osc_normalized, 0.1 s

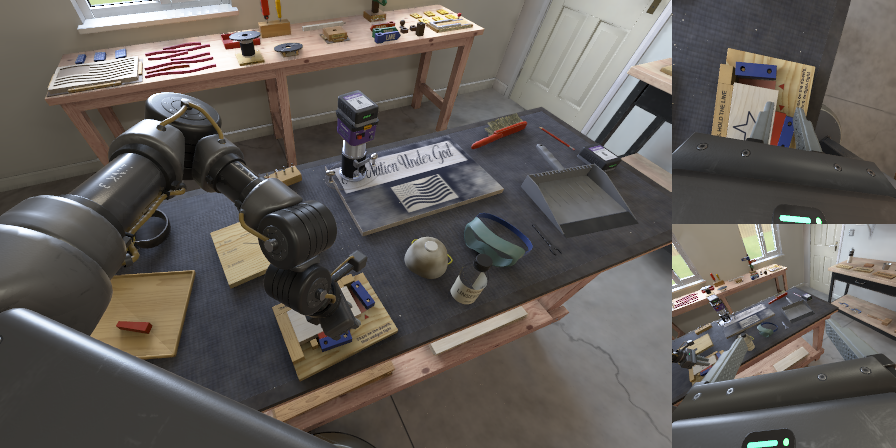R 209 -483 500, 94 19 -29, 22 -97 7, 110. L 378 91 79, 29 -31 -90, -72 -69 0, 28. Base. Head 20 50. Camera 122 26 669, 60 22 -77, 34 -94 0

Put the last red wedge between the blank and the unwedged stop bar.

[0.000, 0.000, 0.000, 0.000, 0.000, 0.000, -1.00, 0.033, 0.016, 0.027, 0.012, 0.004, 0.000, 0.38, 0.000, 0.000, 0.000, 0.000, 0.000]
